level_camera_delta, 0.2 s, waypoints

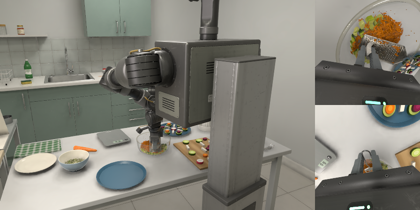R -23 549 1416, 0 100 4, 100 0 4, 21. L -20 615 1241, 0 95 31, -3 -31 95, 13. Base. Camera 665, 0 29 96, 100 1 0

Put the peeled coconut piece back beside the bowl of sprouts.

R501500501500500500479 L499475532500500500487 B500500500
